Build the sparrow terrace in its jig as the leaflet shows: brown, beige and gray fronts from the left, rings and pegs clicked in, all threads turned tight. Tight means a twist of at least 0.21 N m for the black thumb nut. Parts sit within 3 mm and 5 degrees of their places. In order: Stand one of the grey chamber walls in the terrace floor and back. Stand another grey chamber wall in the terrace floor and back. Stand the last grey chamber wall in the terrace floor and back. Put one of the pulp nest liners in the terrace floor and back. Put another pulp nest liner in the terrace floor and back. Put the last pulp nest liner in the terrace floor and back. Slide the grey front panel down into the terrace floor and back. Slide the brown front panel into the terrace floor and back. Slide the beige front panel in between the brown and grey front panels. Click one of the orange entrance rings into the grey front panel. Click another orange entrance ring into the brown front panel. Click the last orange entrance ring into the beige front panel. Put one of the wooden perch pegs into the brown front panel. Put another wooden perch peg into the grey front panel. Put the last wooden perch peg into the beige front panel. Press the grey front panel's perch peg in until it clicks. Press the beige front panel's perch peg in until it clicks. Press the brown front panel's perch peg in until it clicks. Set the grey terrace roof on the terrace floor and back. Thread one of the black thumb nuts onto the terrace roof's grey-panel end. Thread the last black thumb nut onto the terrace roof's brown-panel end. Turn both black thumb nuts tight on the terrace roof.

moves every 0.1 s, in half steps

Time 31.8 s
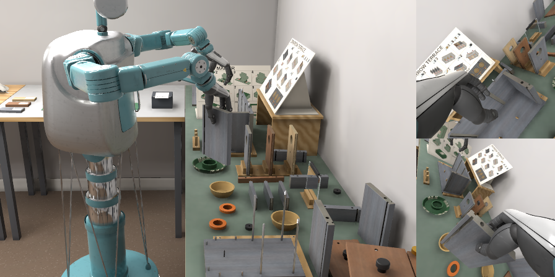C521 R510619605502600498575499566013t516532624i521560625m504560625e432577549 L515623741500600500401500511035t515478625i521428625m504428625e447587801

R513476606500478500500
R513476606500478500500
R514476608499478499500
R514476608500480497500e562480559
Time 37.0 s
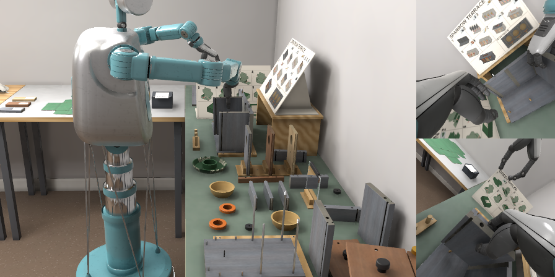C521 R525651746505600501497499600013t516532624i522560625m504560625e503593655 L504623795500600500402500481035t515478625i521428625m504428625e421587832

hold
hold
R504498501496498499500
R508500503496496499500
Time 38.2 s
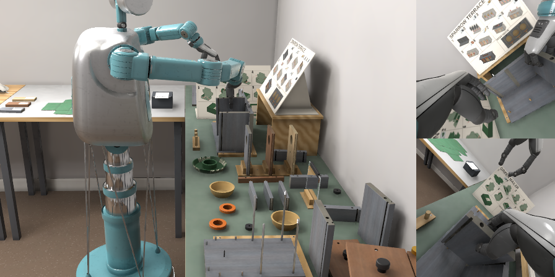C521 R528652747506600498496502600013t516532624i522560625m504560625e502594658 L504623795500600500402500481035t515478625i521428625m504428625e421587832

R510502499
R510506501500498503500
R506510500500498503500
R503510500
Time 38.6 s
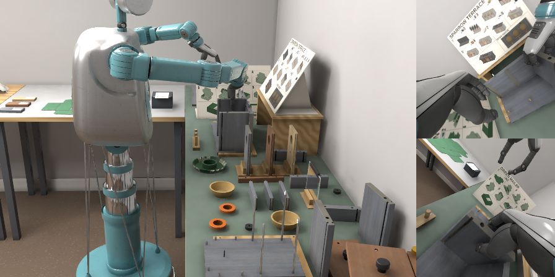C521 R530653747503600498494502600013t516532624i522560625m504560625e501596660 L504623795500600500402500481035t515478625i521428625m504428625e421587832

R503510500
hold
hold
hold
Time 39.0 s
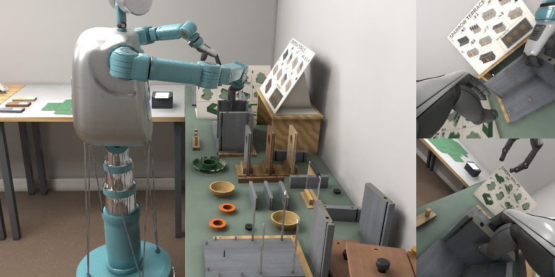C521 R530655747503600498494502600013t516532624i522560625m504560625e501597661 L504623795500600500402500481035t515478625i521428625m504428625e421587832

R500506500
R500514500500500503500
R500520500e496508507
R500516500e499502504
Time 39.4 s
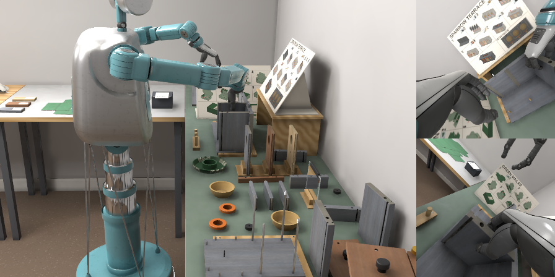C521 R530658747502600498494502600013t516532624i522560625m504560625e500598662 L504623795500600500402500481035t515478625i521428625m504428625e421587832

R499510499
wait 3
R500502500t500509497i499494498m500497498
Rt499500500i500499500m500499500
Rt500499500i500501500m500501500
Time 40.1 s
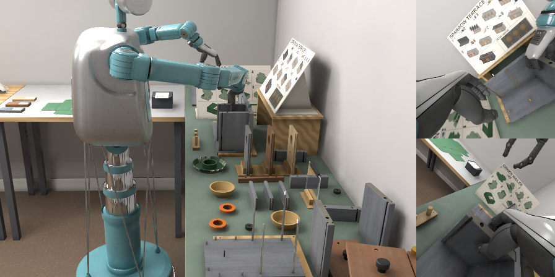C521 R530659747502600498494502600015t516530625i521560625m504560625e500599662 L504623795500600500402500481035t515478625i521428625m504428625e421587832

Rt500499500i500502500m500502500
Rt500499500i500503500m500503500
Rt500498500i500503500m500503500
Rt500492500i500509500m500509500
Ri500509500m500509500
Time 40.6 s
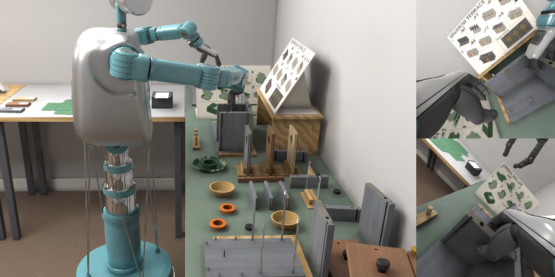C521 R530659747502600498494502600027t516525625i522567625m504567625e500599662 L504623795500600500402500481035t515478625i521428625m504428625e421587832

hold
Rt499498500
hold
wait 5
R500484500 L500498500
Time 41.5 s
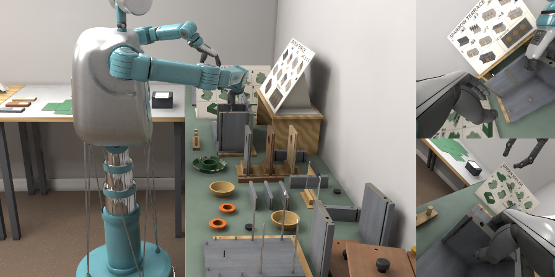C521 R530659747502600498494502600035t515521625i522572625m504572625e500599662 L504623795500600500402500481035t515478625i521428625m504428625e421587832

R500460500
R500432500
R500410500
R501410482500506500500 L508504494500498500500
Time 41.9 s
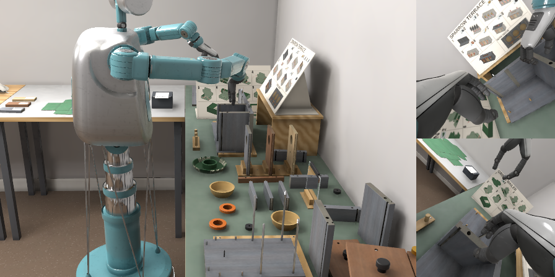C521 R530644746502600498494502600035t515521625i522572625m504572625e502592660 L504623795500600500402500481035t515478625i521428625m504428625e421587832

R501432448500520500500e518448428 L524510482500492500500
R504458417501532501500e519450397 L542514469500488500500
R506476398501540501500 L554518460500484500500
R504484394501542501500 L552518462500484500500
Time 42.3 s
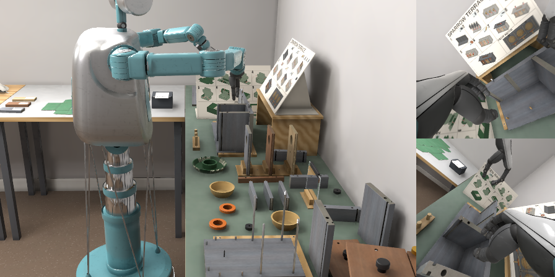C521 R531636729502600498518501598035t515521625i522572625m504572625e505582641 L513626788500600500404500472035t515478625i521428625m504428625e432589829

R503484395501542501500 L542514469500486500500
R502484394500542503500 L527508479501492499500
R503484393499542501500e475470404
R504484394500542500500
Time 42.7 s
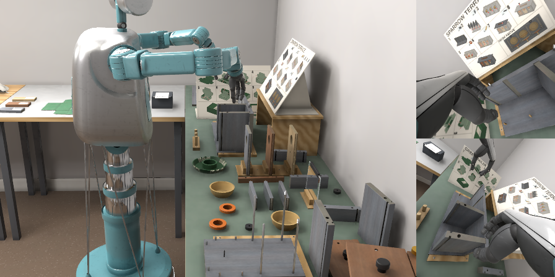C521 R532633709501600499544501590035t515521625i522572625m504572625e501576618 L518627785500600500406500467035t515478625i521428625m504428625e440591825

R503484395501542501500
R504484394501544501500
R504484394499544501500
R504484394499542501500e453494425
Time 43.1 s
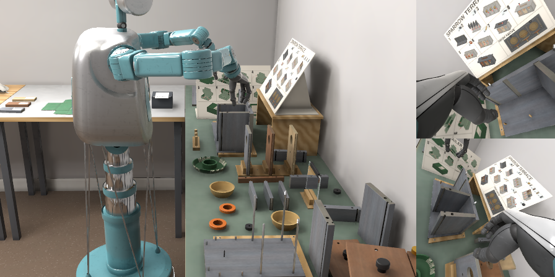C521 R533629684500600499572500569035t515521625i522572625m504572625e493574600 L518627785500600500406501467035t515478625i521428625m504428625e440591825

R504484394500542500500e446492429
R504484394500542500500
R504486394500542500500
R504486394500542500500
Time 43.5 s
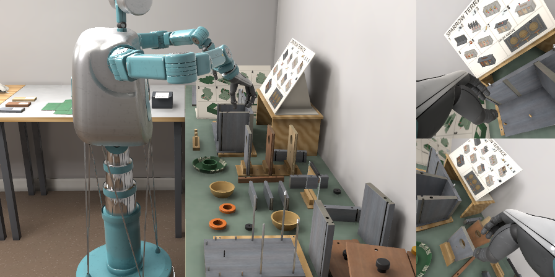C521 R534626661501600500590499544035t515521625i522572625m504572625e481574586 L518627785500600500406501467035t515478625i521428625m504428625e440591825

R504484397499540501500
R503486409499536501500
R503490429500528500500
R501494456500518500500
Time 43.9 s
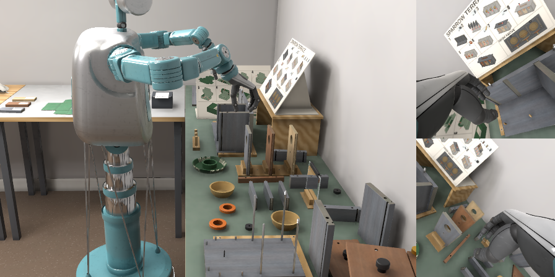C521 R534623644500600500598500521035t515521625i522572625m504572625e471577577 L518627785500600500406501467035t515478625i521428625m504428625e440591825

R501496482
hold
hold
hold
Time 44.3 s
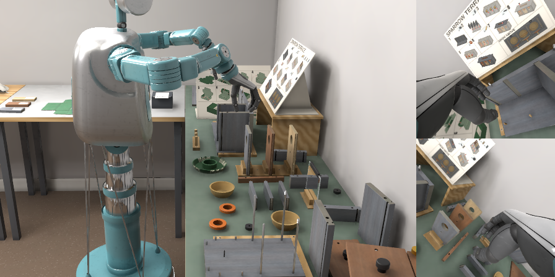C521 R534623643500600500598500520035t515521625i522572625m504572625e469577576 L518627785500600500406501467035t515478625i521428625m504428625e440591825

B500499499
B500493494
B501482484
B502468472
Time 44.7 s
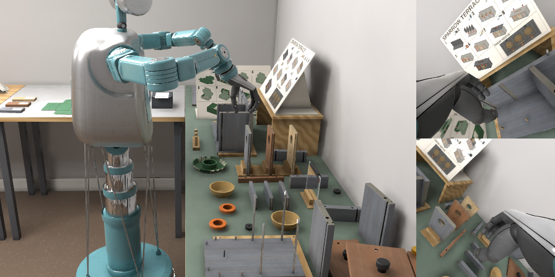C521 R533622634500600499599500517035t515521625i522572625m504572625e468577572 L522628777501600500405501470035t515478625i521428625m504428625e444591821

B502456462
B502448454
B502442449
B502439447
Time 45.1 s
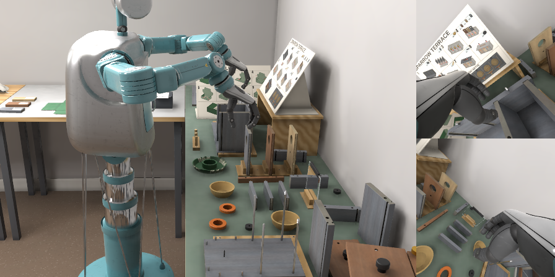C521 R528623592500600500600500502035t515521625i522572625m504572625e455577543 L537628735500600500401500485035t515478625i521428625m504428625e465591793

B502440447
B502443449
B502449454
B502457462
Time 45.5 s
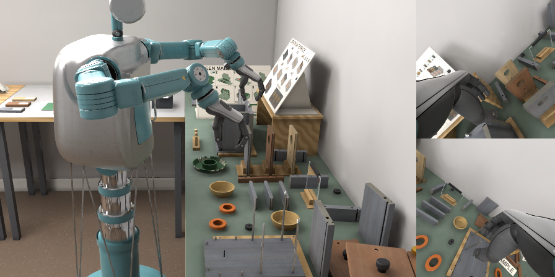C521 R516623551500600500599500487035t515521625i522572625m504572625e435577512 L546627690500600501400500500035t515478625i521428625m504428625e484591758

B501468472
B501481483
B501493492
L501502507 B505494493
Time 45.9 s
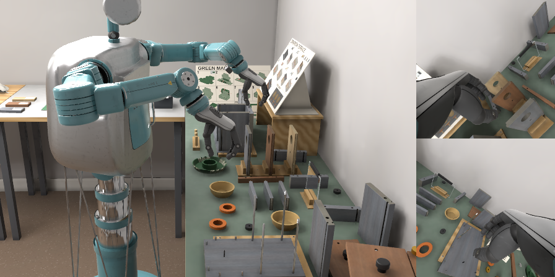C521 R510623538500600500598500482035t515521625i522572625m504572625e426577501 L548627677501600500400501504035t515478625i521428625m504428625e490591743

R501500504 B511485484
B518473472
B524463462
B529455454
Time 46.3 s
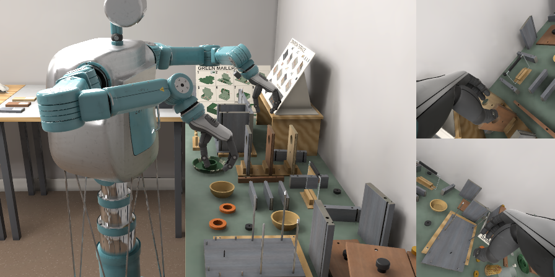C521 R507623515500600500596500473035t515521625i522572625m504572625e421577489 L557627649501600500401501514035t515478625i521428625m504428625e503591725

B532450449
B533448447
B533448447
B531451450
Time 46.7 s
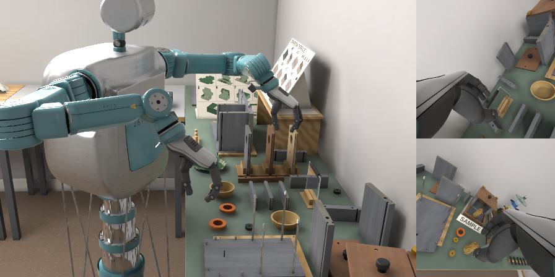C521 R495623476500600500591500458035t515521625i522572625m504572625e406577464 L567628600500600500405500530035t515478625i521428625m504428625e526591684

B528457455
B524464462
B518473471
B511483482
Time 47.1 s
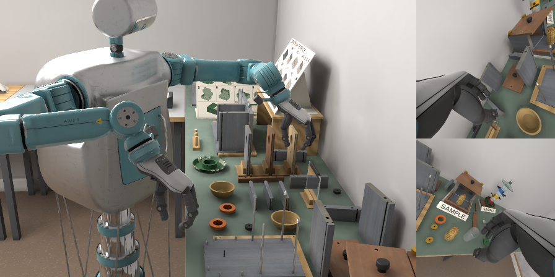C521 R484623451500600500586500448035t515521625i522572625m504572625e392577447 L568628566501600500408500540035t515478625i521428625m504428625e538591651

B504493493
hold
hold
hold
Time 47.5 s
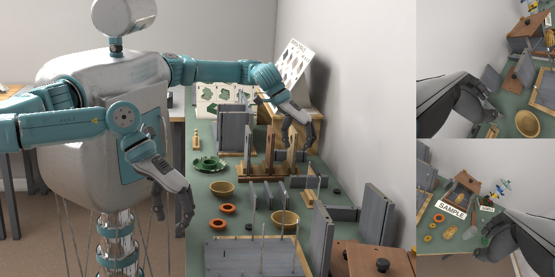C521 R483623451500600500585500448035t515521625i522572625m504572625e391577446 L568627566501600500408501540035t515478625i521428625m504428625e539591648

hold
hold
hold
hold
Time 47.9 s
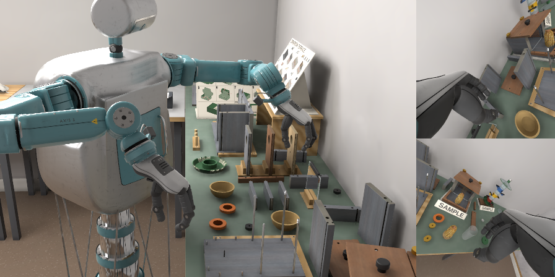C521 R483623450500600500585500448035t515521625i522572625m504572625e391577446 L568627566501600500408501540035t515478625i521428625m504428625e539591648

hold
L504506476500494500500
L510514451500488500500
L516520425500482500500
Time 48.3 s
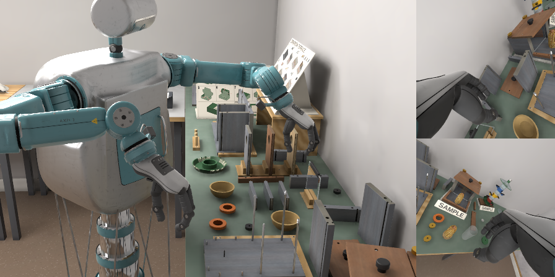C521 R483623450500600500585500448035t515521625i522572625m504572625e391577446 L570629559500600500406500535035t515478625i521428625m504428625e540592642

L519524411500478500500
L517526404500476500500
L519526402500476500500
L519524402499476499500
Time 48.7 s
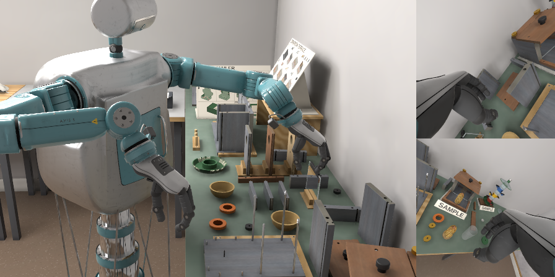C521 R483623450500600500585500448035t515521625i522572625m504572625e391577446 L574635539499600500402499518035t515478625i521428625m504428625e543595619

L520524404500474497500e485500383
L519526405500476497500
L517522410499478499500
L514518426499482499500
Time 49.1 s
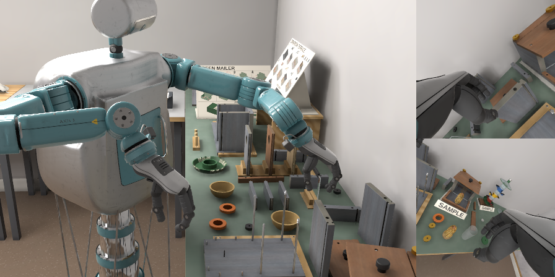C521 R483623450500600500585500448035t515521625i522572625m504572625e391577446 L577640520499600501400499501035t515478625i521428625m504428625e538596594

L511512446499486499500
L509506472
hold
hold
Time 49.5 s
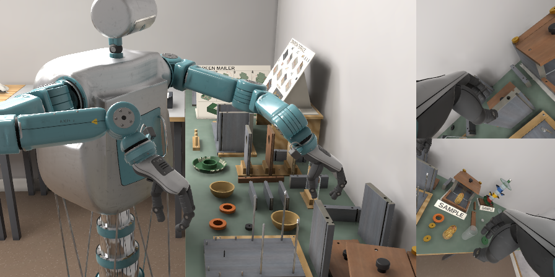C521 R483623450500600500585500448035t515521625i522572625m504572625e391577446 L578641514500600500400500497035t515478625i521428625m504428625e533595584

hold
hold
L501520499500498500500
L503542497
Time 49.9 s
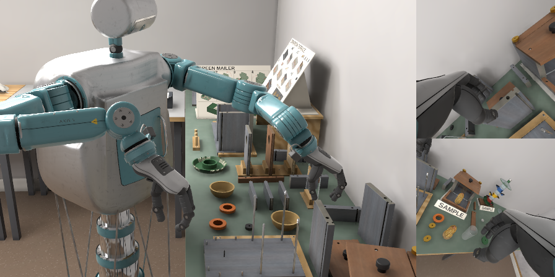C521 R483623450500600500585500448035t515521625i522572625m504572625e391577446 L579644514500600500400500496035t515478625i521428625m504428625e533596584

L503562497
L504568499
L501566499
L501556499
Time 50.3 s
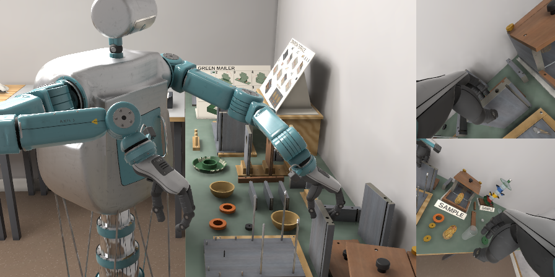C521 R483623450500600500585500448035t515521625i522572625m504572625e391577446 L579657514500600500400500496035t515478625i521428625m504428625e530602583

L500544500
L500534500
L500518500
L500506500
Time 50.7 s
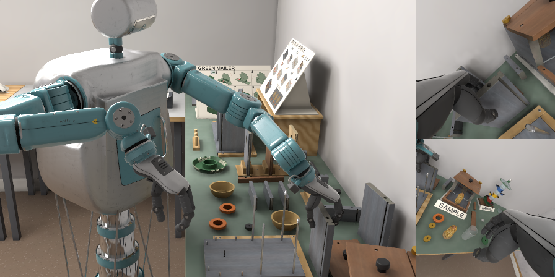C521 R483623450500600500585500448035t515521625i522572625m504572625e391577446 L579663514500600500400500496035t515478625i521428625m504428625e529606581

L500500500
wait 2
Lt500494500i500504500m500505500
hold
Lt500494500i500504500m500505500
Lt500495500i500504500m500505500
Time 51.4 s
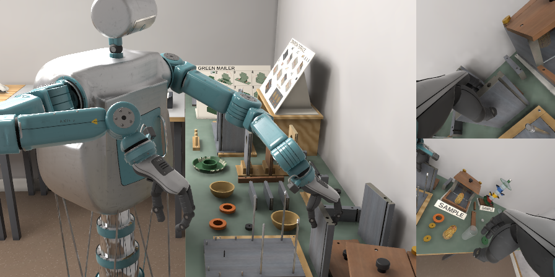C521 R483623450500600500585500448035t515521625i522572625m504572625e391577446 L579663514500600500400500496025t516473625i521432625m504433625e529606582

Lt500495500i500504500m500505500
Lt500496500i500504500m500505500
Lt500495500i500504500m500505500
Lt499495500i500504500m500501500
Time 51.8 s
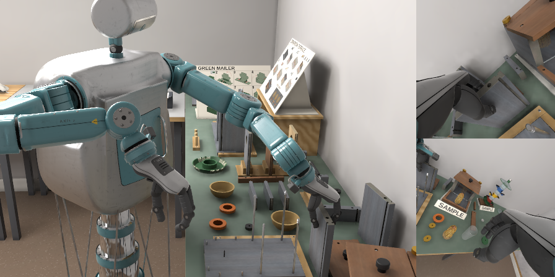C521 R483623450500600500585500448035t515521625i522572625m504572625e391577446 L579663514500600500400500496016t516468625i521437625m504438626e529606582

Lt499500499i500505500
Lt500495498i500502499m500503499
Lt501488496i500506498m501506498
Lt502481494i499509497m501507498
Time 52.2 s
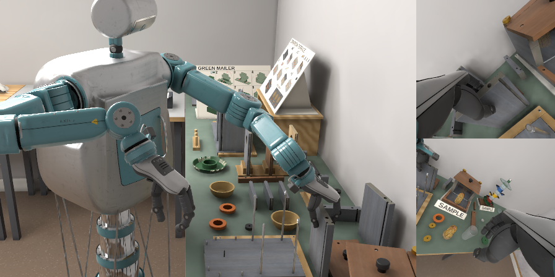C521 R483623450500600500585500448035t515521625i522572625m504572625e391577446 L579663514500600500400500496014t515468624i521438625m504438626e529606582

L500486500t502480493i499511496m500507497e504486501
L500460500m500507497
L501428499
L500402500t501482494
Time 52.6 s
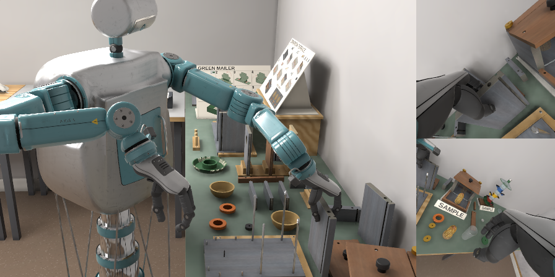C521 R484623450500600500585500448035t515521625i522572625m504572625e391577446 L579656514500600500400500496013t516466624i521438625m504439626e530602582

L497390506500504500500
L493390516500512500500
L487404530500520500500e535458555
L482418541500530500500e538464572
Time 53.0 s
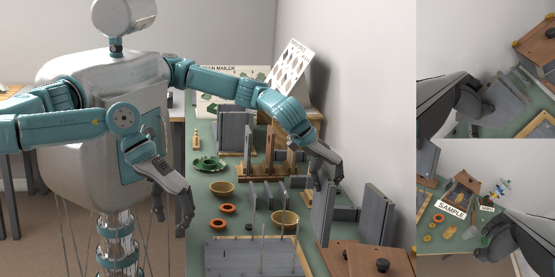C521 R484623450500600500585500448035t515521625i522572625m504572625e391577446 L578635517500600500400500504013t516466624i521438625m504439626e536593590

L477428548501536499500
L477432551501538499500
L477432551500536500500
L477432548501536501500
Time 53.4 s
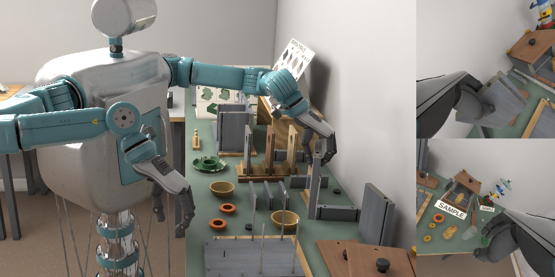C521 R484623450500600500585500448035t515521625i522572625m504572625e391577446 L573621527502600500404502530013t516466624i521438625m504439626e542588606

L477432548501538501500
L477432548500538500500
L477434548500538500500
L477436548501538499500e500474562
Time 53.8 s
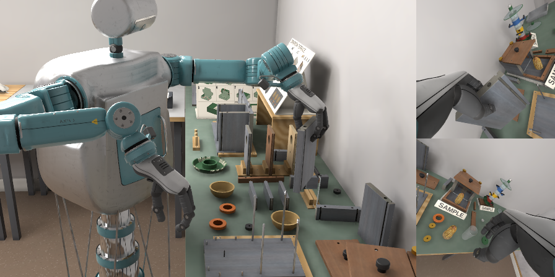C521 R484623450500600500585500448035t515521625i522572625m504572625e391577446 L569607537502600500416502554013t516466624i521438625m504439626e544584620

L477446548503536500500
L477456548500536500500
L477470548500538500500
L479482549500538500500
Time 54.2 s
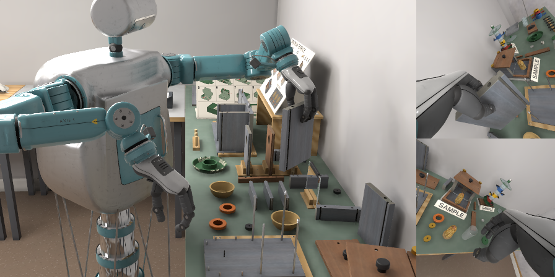C521 R483623450500600500585500448035t515521625i522572625m504572625e391577446 L564598547503600500434502575013t516466624i521438625m504439626e543581632

L479490549501536501500
L477494548501536501500
L477496548501536499500
L477498548501536499500
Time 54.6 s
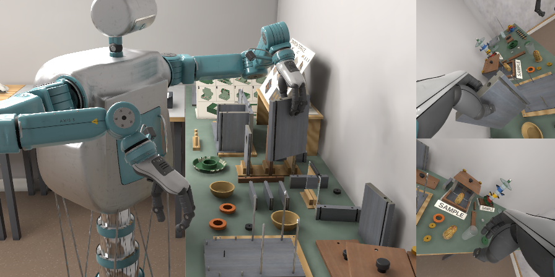C521 R484623450500600500585500448035t515521625i522572625m504572625e391577446 L559597558504600500456502590013t516466624i521438625m504439626e541583644

L477498548500536500500
L479498547500538500500
L479496547500538500500
L479498547503536500500
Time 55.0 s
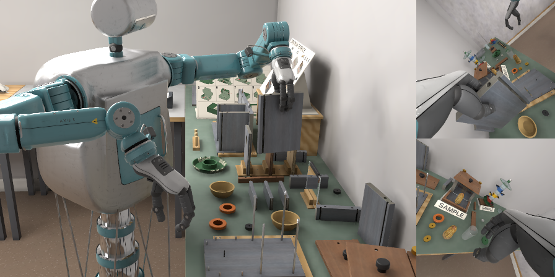C521 R484623450500600500585500448035t515521625i522572625m504572625e391577446 L555597568504600498482502598013t516466624i521438625m504439626e537585653

L480498542501530499500
L484498533500524500500
L490496518500516500500
L496496507
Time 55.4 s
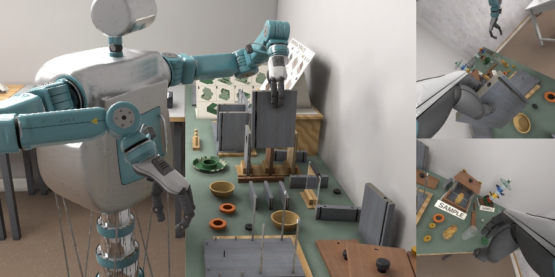C521 R483623450500600500585500448035t515521625i522572625m504572625e391577446 L551597575505600498500502600013t516466624i521438625m504439626e534585658

hold
hold
L500498500
hold
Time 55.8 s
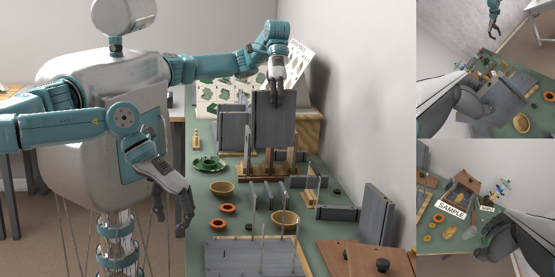C521 R483623450500600500585500448035t515521625i522572625m504572625e391577446 L551597575504600498501502600013t516466624i521438625m504439626e534585658

hold
L500498500
hold
hold
